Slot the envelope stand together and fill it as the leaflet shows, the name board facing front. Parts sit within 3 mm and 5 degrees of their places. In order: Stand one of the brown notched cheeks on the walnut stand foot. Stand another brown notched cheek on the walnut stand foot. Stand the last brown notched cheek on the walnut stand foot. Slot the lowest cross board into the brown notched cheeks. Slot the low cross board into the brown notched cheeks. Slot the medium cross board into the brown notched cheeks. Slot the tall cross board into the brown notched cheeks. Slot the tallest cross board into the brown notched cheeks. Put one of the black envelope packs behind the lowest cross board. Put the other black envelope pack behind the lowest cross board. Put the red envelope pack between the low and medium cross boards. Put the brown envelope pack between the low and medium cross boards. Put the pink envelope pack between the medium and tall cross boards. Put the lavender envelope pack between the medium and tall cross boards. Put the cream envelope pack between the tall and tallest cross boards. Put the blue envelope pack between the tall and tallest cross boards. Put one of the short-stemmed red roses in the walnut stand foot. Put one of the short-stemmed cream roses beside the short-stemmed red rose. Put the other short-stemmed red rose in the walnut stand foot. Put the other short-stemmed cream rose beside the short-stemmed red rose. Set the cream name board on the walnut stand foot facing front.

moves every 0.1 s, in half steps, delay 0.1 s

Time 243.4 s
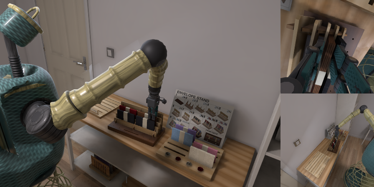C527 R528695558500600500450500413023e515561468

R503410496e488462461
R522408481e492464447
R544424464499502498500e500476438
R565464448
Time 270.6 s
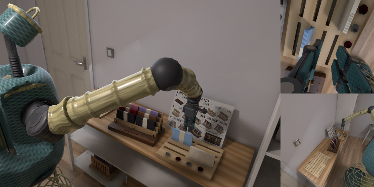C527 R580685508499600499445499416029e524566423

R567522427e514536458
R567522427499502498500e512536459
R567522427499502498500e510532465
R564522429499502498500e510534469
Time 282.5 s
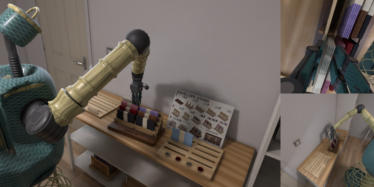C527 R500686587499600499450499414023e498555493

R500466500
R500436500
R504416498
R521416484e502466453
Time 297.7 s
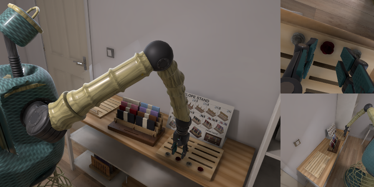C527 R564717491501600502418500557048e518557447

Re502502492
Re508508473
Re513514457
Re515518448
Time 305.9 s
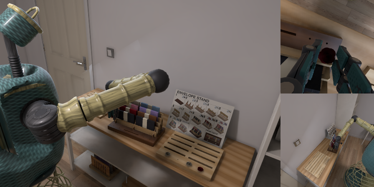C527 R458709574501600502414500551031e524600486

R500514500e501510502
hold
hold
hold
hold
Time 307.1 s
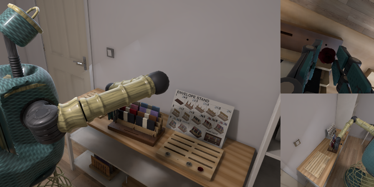C527 R458712574501600503414500550031e524602487

R503528501497500499500
R503530501e499518510
R503526501e499520507
R503524501e500516504
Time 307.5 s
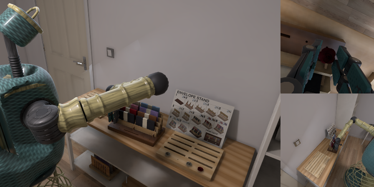C527 R459717574502600502414501550031e523605489

R500520500e500514504
R498516501
R498508501
hold
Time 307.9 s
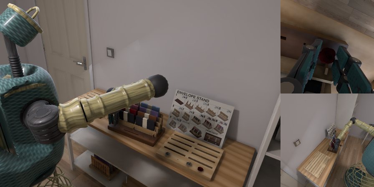C527 R459722574502600502414501550031e523608490

hold
R500508500
R500516500
R500518500
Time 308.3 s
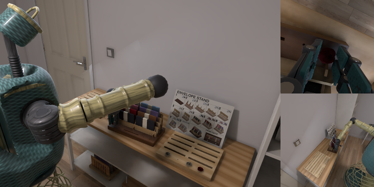C527 R459723574502600502414501550031e523609490

R500514500
R500508500
hold
hold
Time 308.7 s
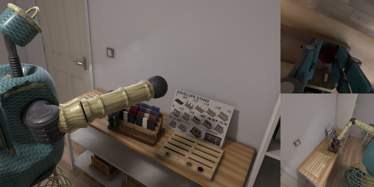C527 R459726574502600502414501550031e523610491

R500500500500500500510
R500500500500500500509
hold
hold
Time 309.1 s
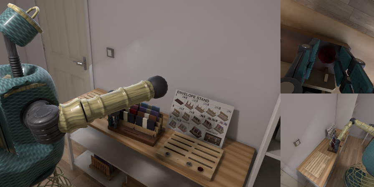C527 R459726574502600502414501550040e523610491

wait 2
R499482498e502494495
R500462500e501478490
R500430500e502460483
R503408496e503448473
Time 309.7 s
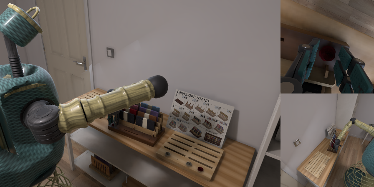C527 R460722574502600502414501550040e523608490

R521406484500490500500e511446453
R542420468500480500500e517454436
R562454450498472501500e528476418
R577488440498466501500e532498409
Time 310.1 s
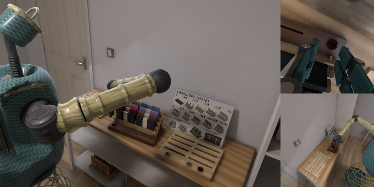C527 R464703570502600502410501544040e526597480

R581508435497462499500e534508404
R583510434499460498503e527510408
R581510435499460498500e525510404
R581510435500462500500e518510408
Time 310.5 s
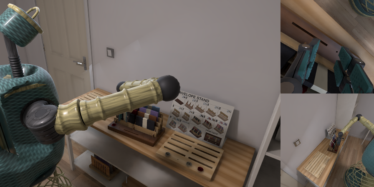C527 R481703557501600502402501518041e533598459

R581512435497462499500e517512406
R583510434497462499500e512514409
R583510434499462498500e507512409
R581510435499462498500e504510411
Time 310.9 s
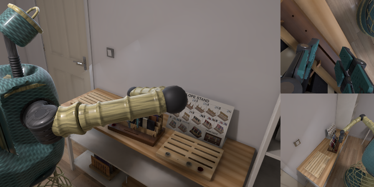C527 R498705543500600501401500489043e536601439

R580510438497462499503e502514417
R580510438497462499500e499514423
R581510435499462498500e495514421
R581510435499462498500e494516421
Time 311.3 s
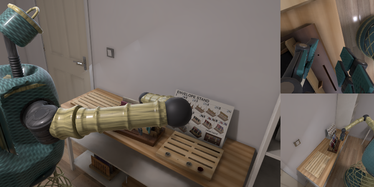C527 R516708528500600501408500461046e537604420

R581510435499462498500e491514430
R580510438497462499500e490512432
R580510438497462499500e490516440
R577512437499462498500e488514440
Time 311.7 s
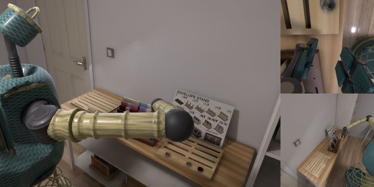C527 R533710514499600500423500437046e535607404

R570516444499466498500e489514451
R557522455499474498500
R534526475499484498500
R511524492
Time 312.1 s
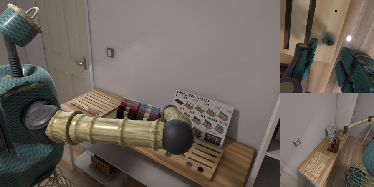C527 R548714502499600500441499420046e533610393

R500514500
R497504499
R497498499500500500500
R499498503
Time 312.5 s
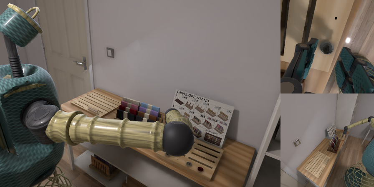C527 R550717501500600499443499418046e533611393

hold
R499502503
R498510501
R500522500
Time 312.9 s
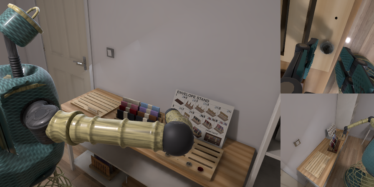C527 R550717501500600500443499418046e533611393

R501536502
R501542502e506520515
R500536500
R499522498500500500500
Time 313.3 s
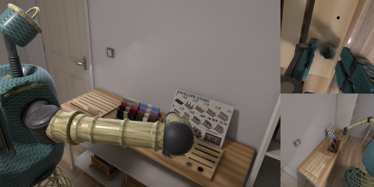C527 R550724501500600499443499418046e534614396

R497510499
hold
hold
R498498501500500500489
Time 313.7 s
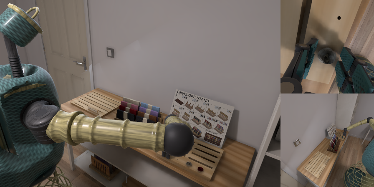C527 R550727501499600499443499418046e534615396

hold
hold
hold
R500500500500500500496
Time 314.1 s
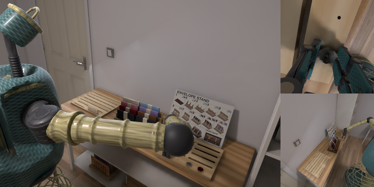C527 R550727501499600499443499418035e534615396

hold
hold
R498500501500500500493
hold
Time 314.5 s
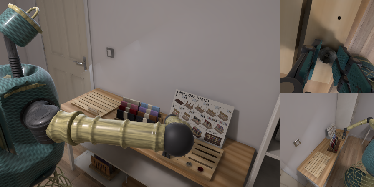C527 R550727501499600499443499418033e534615396

hold
hold
R498482501
R498462501
